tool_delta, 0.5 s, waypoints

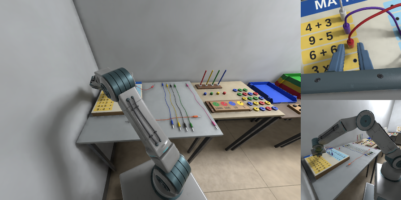R -315 510 675, 7 75 66, 99 0 -10, 23. Base. Head -23 43. Camera 586, 0 68 73, 100 0 0

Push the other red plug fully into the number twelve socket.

R516530398500469500500 B500500500
